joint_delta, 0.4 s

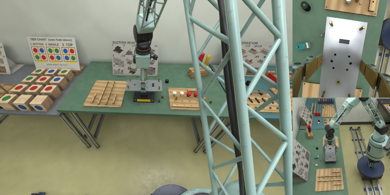R joints -21 35 104 0 41 -69, 732 264 116, 0 0 -100, -100 0 0, 119. Torso joints 52. Camera 61 214 673, 69 3 -72, 5 -100 0

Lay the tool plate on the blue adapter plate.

R503502503511492489489
